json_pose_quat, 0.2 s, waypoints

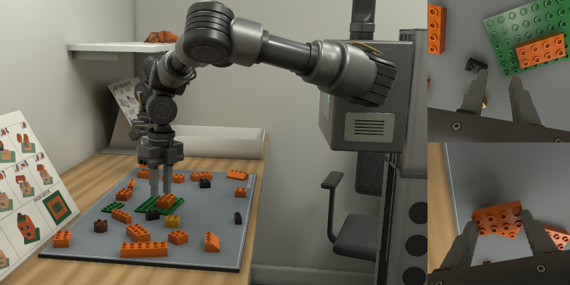R 661 -151 853, 0 0 -100, -98 -21 0, 57. L 550 212 856, 1 0 -100, -63 -78 0, 30. Base. Camera 292 1460 1242, 10 -97 -20, -99 -10 2
{"right": {"position": [0.661, -0.151, 0.853], "rotation": [0.001, 0.779, -0.627, 0.003], "gripper": 0.057}, "left": {"position": [0.550, 0.212, 0.856], "rotation": [0.000, -0.942, 0.335, -0.003], "gripper": 0.030}, "base": [0.000, 0.000, 0.000]}

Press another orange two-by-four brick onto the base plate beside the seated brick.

{"right": {"position": [0.635, -0.092, 0.856], "rotation": [0.001, 0.890, -0.456, 0.000], "gripper": 0.047}, "left": {"position": [0.550, 0.242, 0.864], "rotation": [0.003, -0.889, 0.459, 0.000]}}
